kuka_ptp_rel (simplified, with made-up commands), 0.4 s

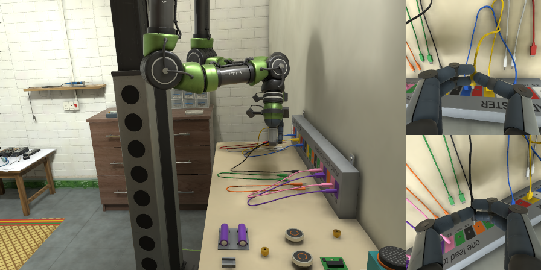R joints -30 -14 106 -19 -103 -53, 343 -73 910, 9 31 -95, 13 94 32, 0, tips 0 -8 126, 12 7 130, -12 9 130. L joints -31 -12 105 -29 -105 -68, 344 98 916, -1 -15 -99, 9 98 -15, 0, tips 0 9 125, 12 -7 129, -12 -9 130. Torso joints 801. Base. Camera 321 -1067 1225, -21 94 -27, 98 20 -5

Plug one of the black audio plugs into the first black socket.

R: PTP_REL {A1 3.30, A2 -4.22, A3 3.39, A4 0.04, A5 0.39, A6 2.85}
L: PTP_REL {A1 -5.59, A2 12.61, A3 -20.13, A4 3.32, A5 -1.66, A6 12.28}
